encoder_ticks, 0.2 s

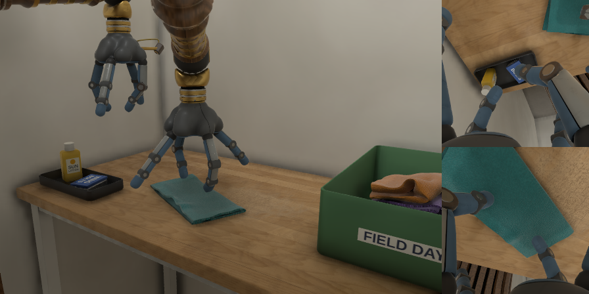R joints -11 7 -23 67 2 -74 148, 494 -1 55, 0 -1 -100, -41 -91 1, 90, tips 0 -55 179, 146 0 157, 0 55 179, -146 0 157. L joints -64 -8 56 101 6 -96 120, 509 233 209, 0 0 -100, 37 -93 0, 38, tips 0 12 179, 116 0 177, 0 -45 178, -129 0 171. Torso joints 755. Base. Camera -181 -481 339, 83 50 -25, 52 -86 0
1921,2130,1787,2811,2075,1205,3729,90,0,-55,179,146,0,157,0,55,179,-146,0,157,1322,1962,2688,3195,2119,950,3419,38,0,12,179,116,0,177,0,-45,178,-129,0,171,755,0,0,2048

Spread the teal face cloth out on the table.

1911,2144,1787,2772,2081,1235,3769,90,0,-55,179,145,0,158,0,55,179,-146,0,158,1322,1961,2687,3196,2119,950,3419,37,0,12,179,115,0,177,0,-45,178,-129,0,171,755,0,0,2048
